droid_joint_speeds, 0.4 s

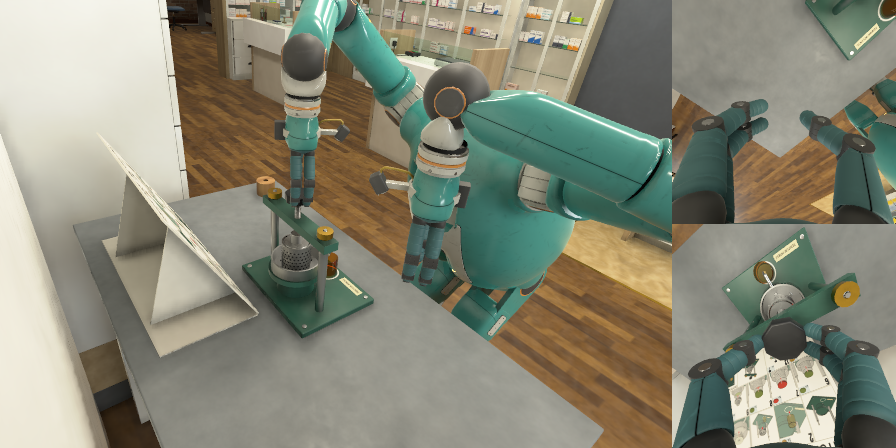R joints 161 38 -118 84 -40 74 166, 494 12 240, 1 1 -100, 30 95 1, 42, tips 0 -30 145, 12 29 147, -12 29 146. L joints 130 93 -75 113 -65 102 -78, 429 289 250, 0 0 -100, -65 -76 0, 35, tips 0 26 145, 12 -25 146, -12 -25 146. Torso joints 376. Base. Camera 772 640 590, -43 -74 -52, -89 46 8

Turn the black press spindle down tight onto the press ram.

[-0.15, 0.07, 0.24, -0.01, -0.20, 0.12, -1.04, 0.58, 0.000, -0.035, 0.005, 0.000, 0.030, 0.003, 0.000, 0.031, 0.003, 0.00, 0.00, 0.00, -0.01, 0.00, 0.00, 0.00, 0.73, 0.000, 0.000, 0.000, 0.000, 0.000, 0.000, 0.000, 0.000, 0.000, -0.001, 0.000, 0.000, 0.000]
